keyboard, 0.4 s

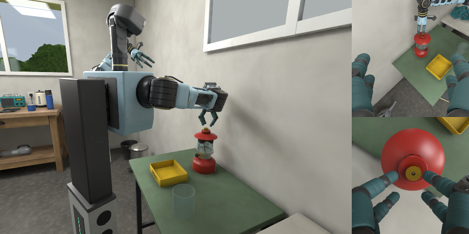R 207 289 1077, 0 100 0, -88 0 47, 34, tips 19 -25 131, 19 25 131, -19 25 131, -19 -25 131. L -199 -74 1284, 76 62 -22, -33 7 -94, 112, tips 19 66 131, 19 -66 131, -19 -66 131, -19 66 131. Base. Camera 600, 0 23 97, 100 -2 0

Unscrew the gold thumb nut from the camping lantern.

R> d3 f1 w2 e15
